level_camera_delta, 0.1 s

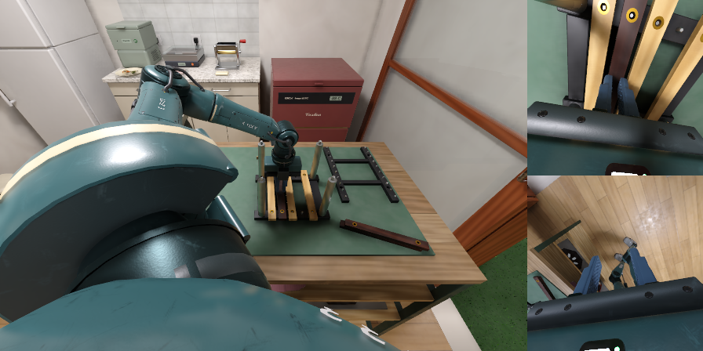R 513 248 -218, -1 100 0, -24 0 -97, 46. L 58 512 488, 0 100 0, 100 0 1, 11. Base. Head 57 43. Camera 569, 0 68 73, 100 0 0

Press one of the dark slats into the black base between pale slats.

L500506500 B500500500 E499500
